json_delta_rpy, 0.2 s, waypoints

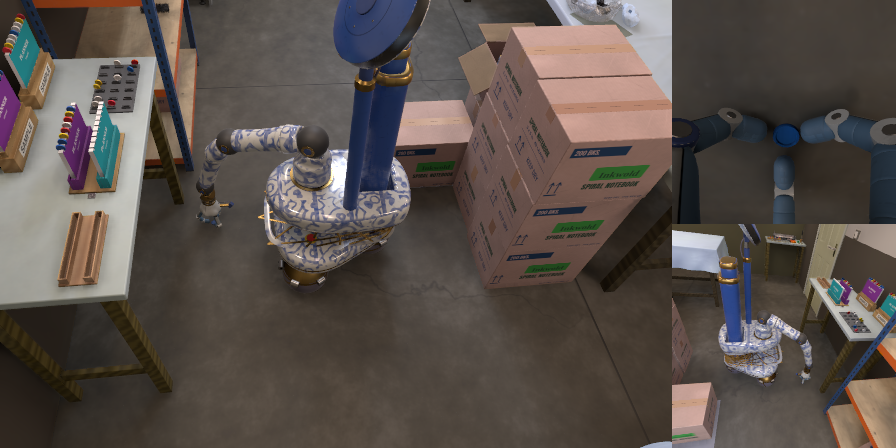R 480 -181 4, -1 0 -100, 50 87 0, 32, tips 0 -24 132, 20 12 132, -21 12 132. Base. Camera 207 1260 1915, -12 -58 -80, -99 12 6

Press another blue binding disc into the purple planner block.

{"arm": {"position": {"x": 0.2, "y": -0.2, "z": -3.7}, "rotation": {"roll": -0.1, "pitch": -0.1, "yaw": 0.0}, "thumb": {"thumb_x": 0.0, "thumb_y": 0.2, "thumb_z": 0.0}, "index": {"index_x": -0.4, "index_y": 0.3, "index_z": 0.5}, "middle": {"middle_x": -0.8, "middle_y": -0.1, "middle_z": 0.4}}}
